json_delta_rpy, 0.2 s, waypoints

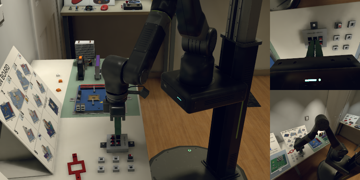R 517 247 61, 0 0 -100, 33 94 0, 3. Base. Camera 829 1122 705, -35 -81 -47, -92 39 0

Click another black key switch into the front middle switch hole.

{"arm": {"position": {"x": -0.5, "y": 0.5, "z": -17.6}, "rotation": {"roll": -0.1, "pitch": 0.0, "yaw": -0.1}, "grip": 0.00}, "base": {"forward": 0.1, "left": -0.6, "turn_left": 0.0}}
